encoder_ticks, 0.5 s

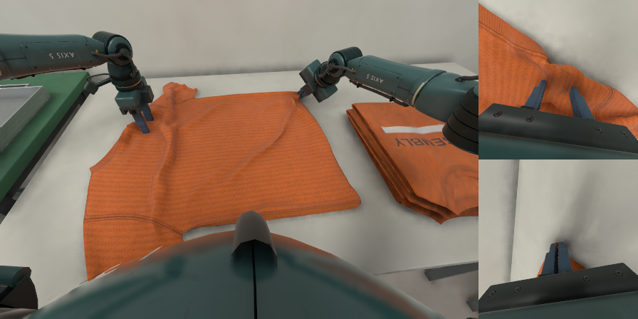R joints 86 24 -98 49 -91 41 -108, 742 -184 821, 60 22 -77, -51 -63 -58, 4. L joints 103 41 -118 72 -74 75 124, 557 306 816, 0 -1 -100, 99 13 -1, 46. Torso joints 277. Base. Head 3 50. Camera 106 4 1201, 64 3 -76, 5 -100 0
3026,2319,936,2601,1013,2515,824,4,3218,2520,704,2873,1208,2898,3458,46,277,0,0,2048,2083,2616

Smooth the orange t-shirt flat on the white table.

3025,2318,936,2599,1014,2515,822,1,3215,2518,703,2872,1206,2894,3460,37,277,0,0,2048,2083,2614
